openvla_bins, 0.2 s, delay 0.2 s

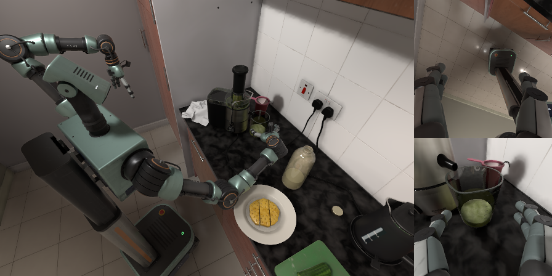R 319 -48 1104, 1 -40 92, 99 -11 -6, 115, tips 0 -67 145, 12 65 147, -12 65 147. L -437 -252 1045, 4 68 73, 75 46 -47, 126, tips 0 75 145, 12 -74 147, -12 -74 147. Camera 1770, -4 -68 -73

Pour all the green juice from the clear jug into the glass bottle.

125 121 144 131 112 122 205 128 128 128 128 125 128 128 125 128 128 128 128 128 128 128 255 128 128 128 128 128 128 128 128 128
